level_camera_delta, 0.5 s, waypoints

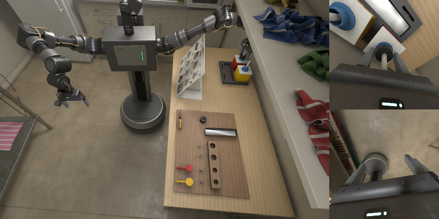R -502 795 542, 0 100 0, -100 0 -4, 110. L 633 811 1036, 0 100 0, -41 0 91, 54. Base. Camera 949, 2 84 55, 100 -2 0

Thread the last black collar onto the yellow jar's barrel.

R500500500 L500481500500387500500 B500500500
